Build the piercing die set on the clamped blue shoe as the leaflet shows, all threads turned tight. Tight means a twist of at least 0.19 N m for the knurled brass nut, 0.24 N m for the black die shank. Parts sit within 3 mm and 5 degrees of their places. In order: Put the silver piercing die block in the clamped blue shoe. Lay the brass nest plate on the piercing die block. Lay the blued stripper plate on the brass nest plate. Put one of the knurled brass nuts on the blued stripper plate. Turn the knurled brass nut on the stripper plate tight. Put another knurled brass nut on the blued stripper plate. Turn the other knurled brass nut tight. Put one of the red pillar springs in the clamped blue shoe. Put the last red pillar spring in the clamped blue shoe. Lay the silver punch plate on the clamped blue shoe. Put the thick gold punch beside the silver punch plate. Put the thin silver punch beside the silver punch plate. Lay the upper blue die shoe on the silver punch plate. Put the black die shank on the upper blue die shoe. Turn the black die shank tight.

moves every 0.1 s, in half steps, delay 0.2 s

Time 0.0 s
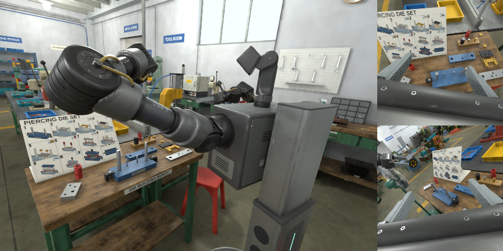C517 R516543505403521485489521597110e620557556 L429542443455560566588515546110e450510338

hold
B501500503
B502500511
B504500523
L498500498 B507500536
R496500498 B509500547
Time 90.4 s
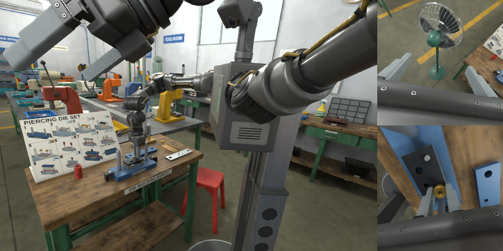C517 R436620475500600500453500588024e457523524 L455505315420560497508515599110e555473276

R498500500500624500500
R498500500500622500500e500504498
R498500500500622500500e500494500
R498500500500622500500e500496500
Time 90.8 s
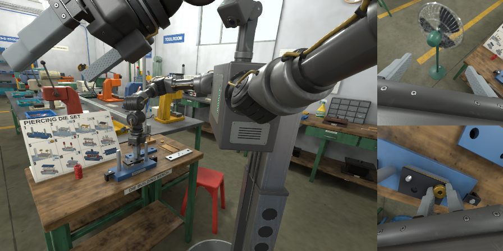C517 R436620475500600500533500594024e458527526 L455505315420560497508515599110e555473276

R498500500500622500500e500498500
R498500500500622500500
R498500500500624500500e498498496
R500500500500624500500e498494498
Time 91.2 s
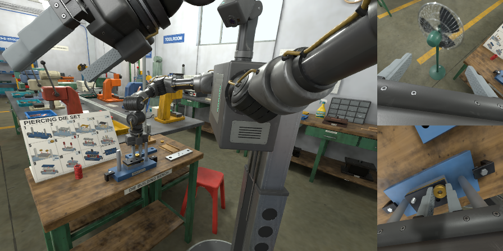C517 R436620475500600500592500539024e457526525 L455505314420560497508515599110e555473276

R500500500500622500500
R500500500500622500500e500500500
R500500500500622500500e500500500
R500500500500622500500e500500500
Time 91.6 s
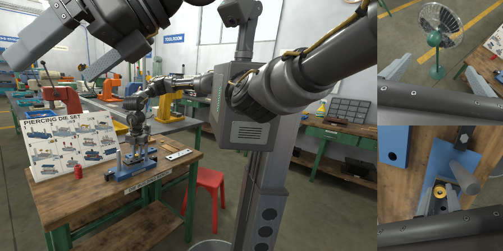C517 R436620475500600500595500468024e457526525 L455505314420560497508515599110e555473276

R500500500500624500500e500500500
R500500500500614500510
R500500500500574500508e500500500
R500500500500534500500
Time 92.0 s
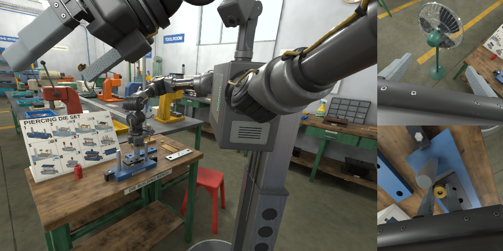C517 R436620475500600500540500408024e457526525 L455505314420560497508515599110e555473276

hold
R500500500500494500500
R500500500500456500500
R500500500500416500500
